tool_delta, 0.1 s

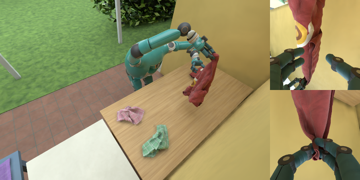R 464 432 629, 79 50 -36, 40 2 92, 0, tips 0 -4 146, 12 7 148, -12 4 147. L 532 663 770, -11 -1 -99, 99 0 -11, 42, tips 0 30 145, 12 -29 147, -12 -29 147. Base. Camera 1763, 2 76 65, 100 -2 0

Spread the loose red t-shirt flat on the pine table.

R500500500t500533476i500471484m500475485 L500500500500500500499t500500500i500500500m500500500 B500500500
